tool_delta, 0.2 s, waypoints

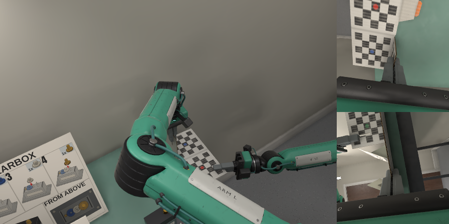R 110 879 621, -100 0 -9, 0 100 -1, 2. L -43 769 687, 0 100 0, -89 0 -45, 2. Base. Camera 1681, -5 68 73, 100 8 0

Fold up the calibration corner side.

R500501500500500500498 L500500500500500500498 B500500500
